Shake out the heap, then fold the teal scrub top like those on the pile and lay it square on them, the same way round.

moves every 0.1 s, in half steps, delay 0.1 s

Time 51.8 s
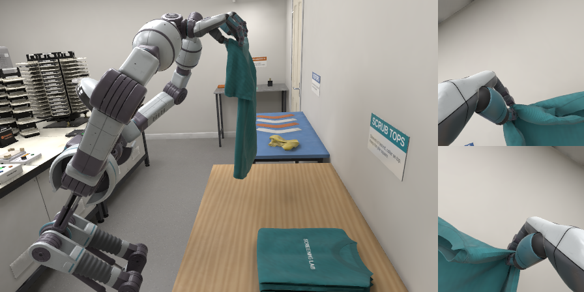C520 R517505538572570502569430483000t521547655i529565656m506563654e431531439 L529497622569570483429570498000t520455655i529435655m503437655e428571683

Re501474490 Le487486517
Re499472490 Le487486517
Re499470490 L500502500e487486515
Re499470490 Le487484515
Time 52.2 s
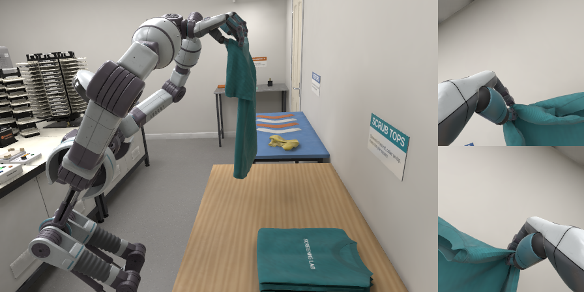C520 R517505538572570502569430483000t521547655i529565656m506563654e431526437 L529497622569570482429570498000t520455655i529435655m503437655e426568686

Re499470490 Le485484517
Re499470490 Le485482515
Re499470492 Le485482515
Re499468492 Le485482515
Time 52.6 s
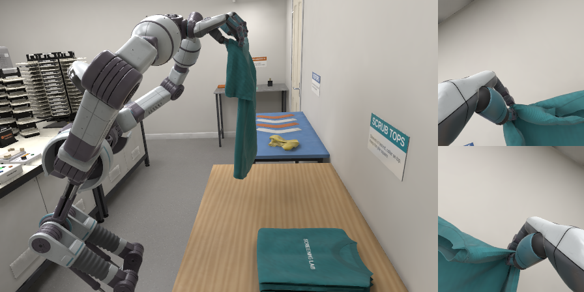C520 R517505538572570502569430483000t521547655i529565656m506563654e431520434 L529497622569570483429570498000t520455655i529435655m503437655e423564689

R500502500e499468492 Le483480515
Re497466492 Le483480515
Re499466492 Le481480515
Re498464494 Le479476515
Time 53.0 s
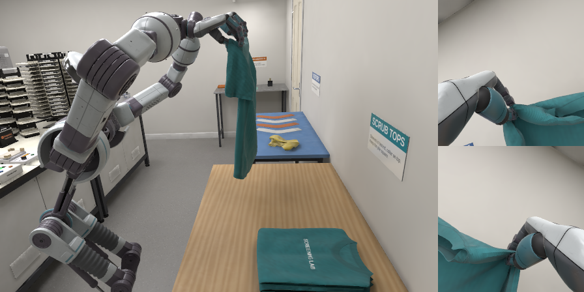C520 R517505538572570502569430483000t521547655i529565656m506563654e430513433 L529497621569570482429570498000t520455655i529435655m503437655e420560692

R498500500e498464494 Le477474515
Re496464494 Le477474513
R498500500e496466496 L498500502e479476513
Re496470498 L498498500e481478509
